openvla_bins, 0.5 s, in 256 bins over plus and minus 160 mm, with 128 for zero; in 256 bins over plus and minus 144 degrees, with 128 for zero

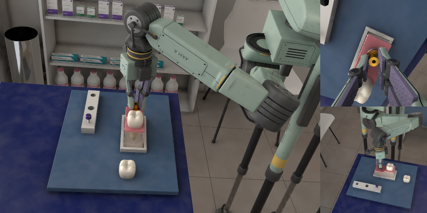R -68 -14 995, -11 78 61, 90 -19 40, 15. Camera 725, 11 -78 -62

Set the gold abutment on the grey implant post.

128 130 130 129 122 123 0
